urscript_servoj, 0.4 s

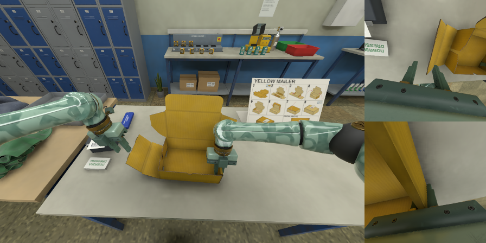R joints 92 27 -109 94 126 -92 91, 417 -124 804, -33 -2 -94, 1 -100 2, 9. L joints 85 67 -80 118 120 -95 77, 430 269 916, 0 -22 -97, -2 -97 22, 39. Torso joints 281. Base. Head 5 43. Camera 171 8 1322, 73 7 -68, 9 -100 0
servoj([1.6039, 0.4736, -1.8999, 1.6403, 2.2043, -1.6022, 1.5931]) # right
rq_move(233) # right
servoj([1.4766, 1.1722, -1.3936, 2.0569, 2.0976, -1.6620, 1.3481]) # left
rq_move(164) # left
set_torso([0.281])
set_base([0.000, 0.000, 0.0000])
set_head([0.0920, 0.7421])

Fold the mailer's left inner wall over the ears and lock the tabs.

servoj([1.5936, 0.4510, -1.9109, 1.5920, 2.2485, -1.6294, 1.5836]) # right
rq_move(237) # right
servoj([1.4461, 1.2307, -1.3780, 2.0549, 2.1009, -1.6196, 1.2766]) # left
set_base([0.000, 0.000, 0.0002])
